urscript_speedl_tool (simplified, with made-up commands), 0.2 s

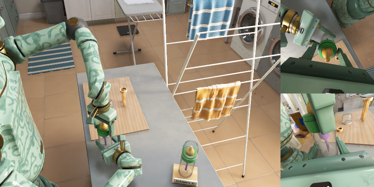R -143 852 691, -58 22 79, 81 0 59, 56. L -139 776 686, 0 100 1, -83 0 55, 68. Base. Camera 899, 1 65 76, 100 -1 0

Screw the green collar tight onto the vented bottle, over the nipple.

right: speedl(in_tool([0.000, 0.000, 0.000, 0.00, 0.00, 0.00]), a=5)
right: rq_move(146)
left: speedl(in_tool([-0.003, 0.003, 0.001, 0.01, 0.00, 1.35]), a=5)
left: rq_move(149)
set_base([0.000, 0.000, 0.00])
